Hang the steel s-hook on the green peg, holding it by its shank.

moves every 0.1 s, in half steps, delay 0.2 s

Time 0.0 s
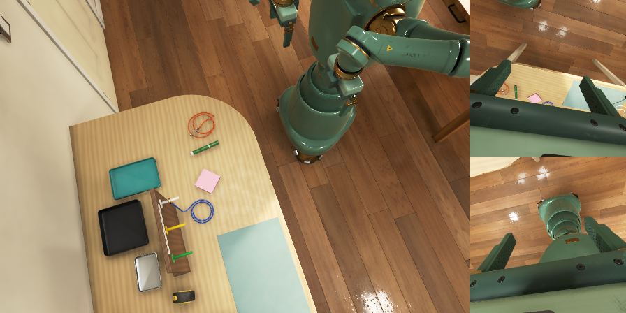C571 R527713430500600500469500595110e505663500 L561706365500600499530499405110e633650353

hold
B500500497
B501502488
B502504476
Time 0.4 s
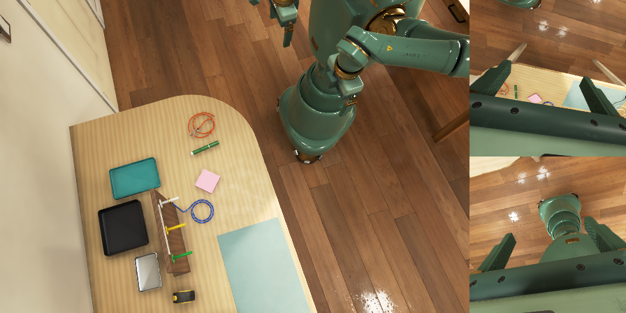C571 R527713430500600500469500595110e505663500 L561706365500600499530499405110e633650353

R500500500 L500500500 B503505464
B503507454
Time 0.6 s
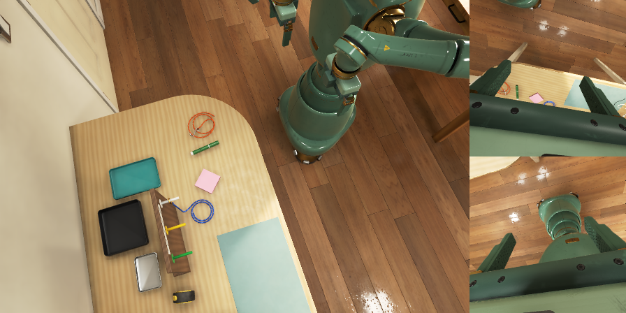C571 R526712432500600500471500596110e505663501 L559706365500600499528499404110e631650352

B504509444
B505510435
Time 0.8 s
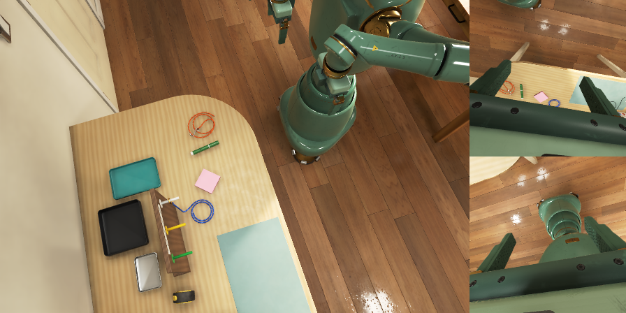C571 R524713434500600500476500597110e507663504 L552707366500600499523499403110e625650350

B505510428
B506511423
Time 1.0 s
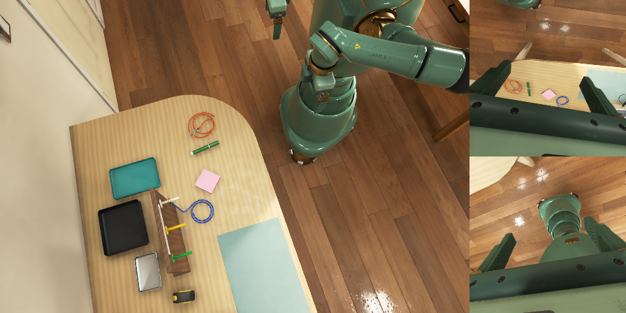C571 R521712439500600500485500599110e509663510 L544706369500600499514499401110e615650347

B506512420
B506512419
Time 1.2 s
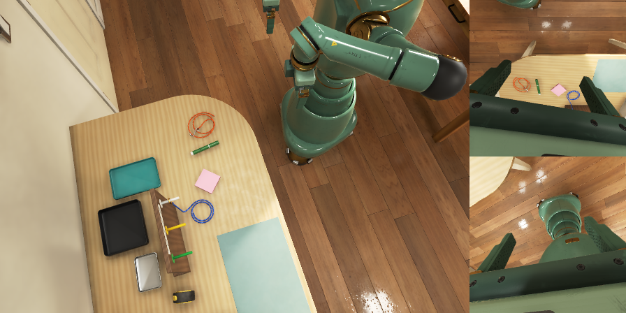C571 R517713446500600500496500600110e513663517 L532707373500600499503499400110e602650344

B506512420
B506512423
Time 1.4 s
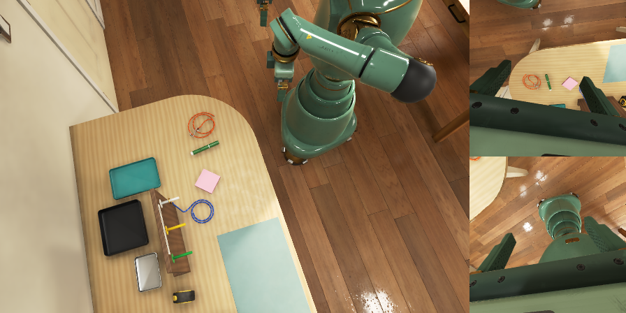C571 R515713452500600500505500600110e519663524 L523706378500600499495499400110e586650342

B506511428
B505509435
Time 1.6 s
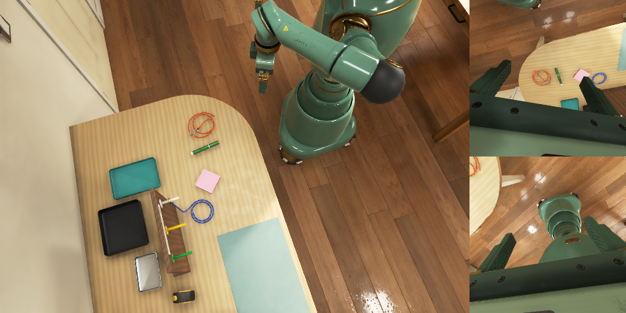C571 R512713461500600500519500598110e525663531 L510706387499600499480499402110e571650342

B504508443
B504507453
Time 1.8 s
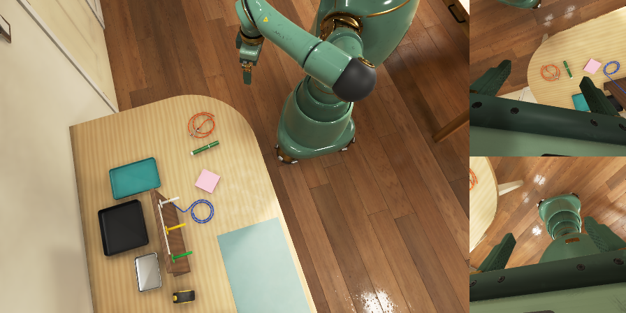C571 R511713466500600500527500596110e531663536 L503707393499600499472499404110e557650343

B503506463
B502504475
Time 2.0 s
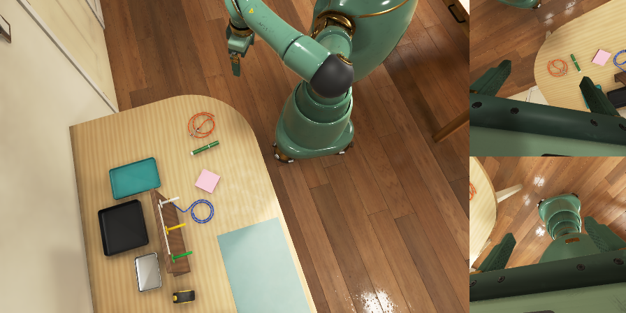C571 R511713474500600500537500593110e537663540 L495706401499600499463499407110e545650346

B501502488
hold
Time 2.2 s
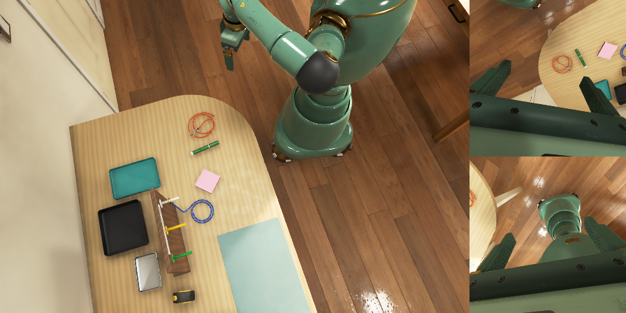C571 R511713477500600500541500591110e541663543 L491707406499600499458499409110e538650348

hold
hold
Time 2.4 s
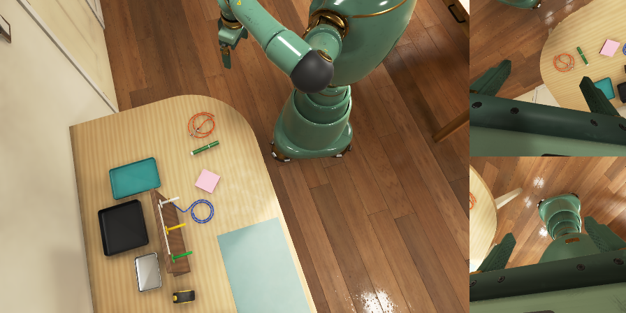C571 R511713478500600500542500591110e542663544 L491706407499600499457499410110e535650349

hold
hold
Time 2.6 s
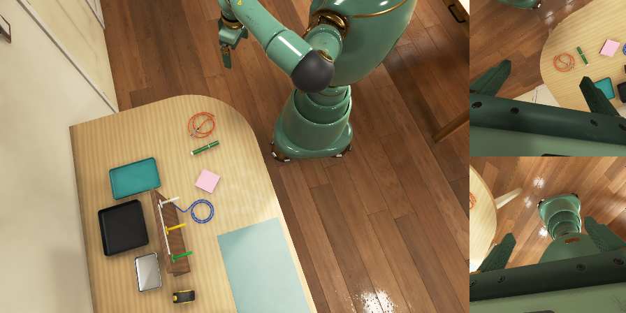C571 R511713478500600500542500591110e542663544 L491706407499600500457499410110e535650349

hold
L486518492500508500484
L468542479503520500468
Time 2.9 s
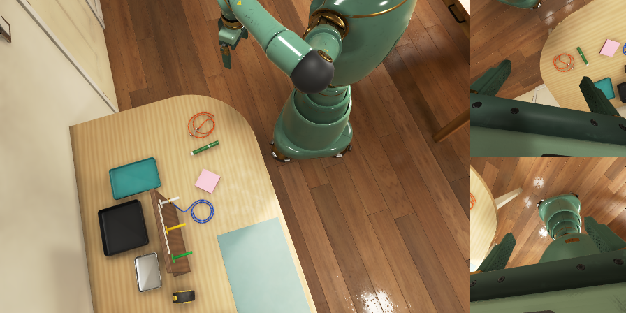C571 R511713478500600500542500591110e542663544 L491706407499600500457499410110e535650349

L447568467506536499500
L434584457506550499484
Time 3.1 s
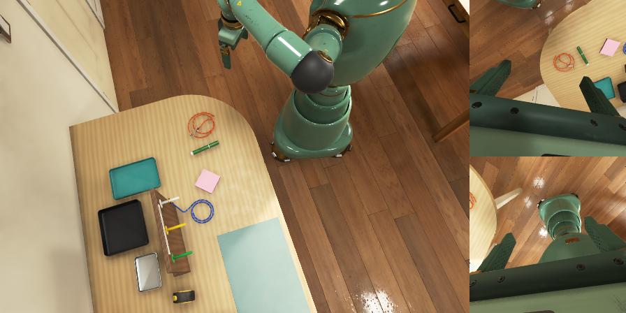C571 R511712478500600500542500591110e542663543 L490708406499600499455499411098e534652348

L430594456506558502500e446636464
L429598458507560503483e459630475
